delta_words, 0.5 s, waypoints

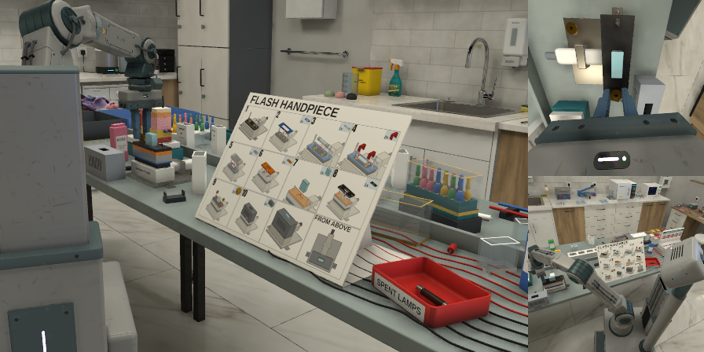R -330 266 1442, -1 100 0, -68 -1 -73, 20. Base. Camera 384, 1 25 97, 100 -2 0

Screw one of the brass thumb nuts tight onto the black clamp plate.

R down 3 tipnear 1 cw 52 close 9 B500500500
